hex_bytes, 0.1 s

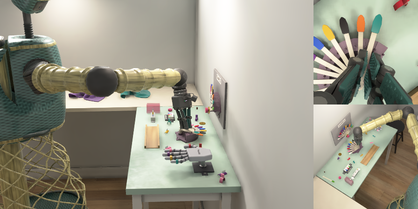R 127 607 1558, 15 97 -19, -79 0 -61, 8. Camera 677, -1 31 95, 100 2 0

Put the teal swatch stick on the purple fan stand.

7F57F78008078317FEF3B
